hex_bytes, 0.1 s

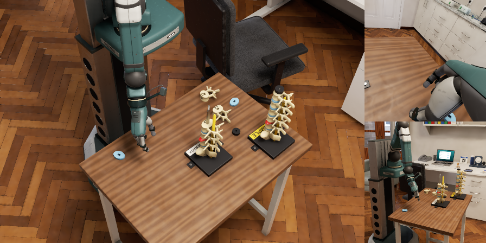R -109 1327 976, 31 95 -1, -30 8 -95, 33, tips 15 14 124, 15 80 125, 7 44 74. Base. Camera 2183, 0 78 63, 100 0 0

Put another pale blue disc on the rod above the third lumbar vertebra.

6C48688287B27D185DA7D800800800800800800800800800800800800
